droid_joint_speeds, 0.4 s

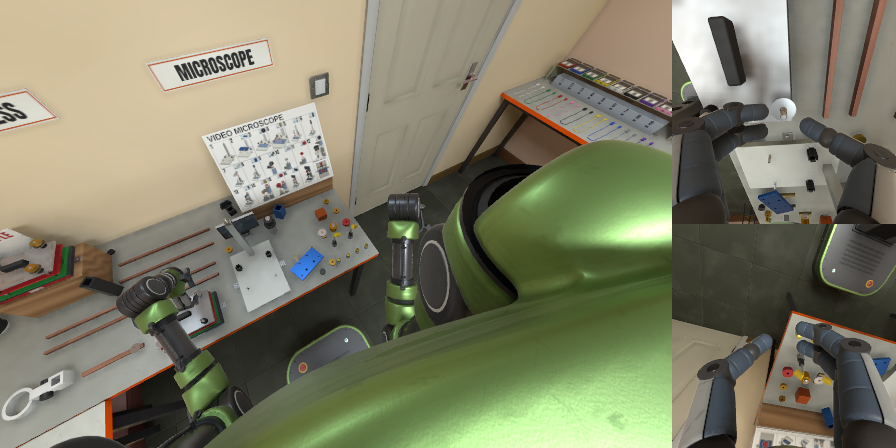R joints 30 -14 137 -23 -89 -149, 328 -415 187, 0 0 -100, -37 93 0, 26, tips 0 -22 145, 12 21 147, -12 21 146. L joints 14 -2 110 16 -71 156, 504 294 102, 0 0 -100, 98 -18 0, 30, tips 0 24 129, 12 -23 131, -12 -23 130. Torso joints 688. Base. Camera 92 -33 879, 46 -26 -85, -49 -87 0

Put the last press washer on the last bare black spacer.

[0.00, 0.00, 0.00, 0.00, 0.00, 0.00, 0.80, 0.000, 0.000, 0.000, 0.000, 0.000, 0.000, 0.000, 0.000, 0.000, 0.06, 0.03, 0.06, 0.03, -0.10, -0.03, 0.74, 0.000, 0.004, -0.001, 0.000, -0.004, -0.001, 0.000, -0.004, -0.002, 0.000, 0.000, 0.000, 0.000]
